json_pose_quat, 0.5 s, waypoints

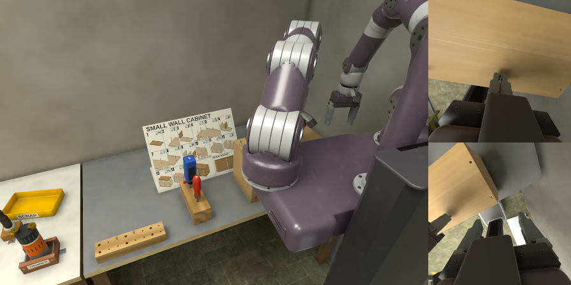R 380 -275 1122, -1 0 -100, -20 -98 0, 80. L 413 -89 1039, 0 0 -100, 10 -100 0, 6. Base. Camera -359 435 1659, 79 -22 -57, -27 -96 -2
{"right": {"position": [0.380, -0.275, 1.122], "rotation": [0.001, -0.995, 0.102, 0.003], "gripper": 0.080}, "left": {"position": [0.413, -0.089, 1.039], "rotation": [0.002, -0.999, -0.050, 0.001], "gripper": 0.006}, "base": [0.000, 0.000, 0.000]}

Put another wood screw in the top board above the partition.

{"right": {"position": [0.381, -0.275, 1.122]}, "left": {"position": [0.413, -0.090, 1.037], "rotation": [0.003, -0.999, -0.050, 0.000], "gripper": 0.020}}
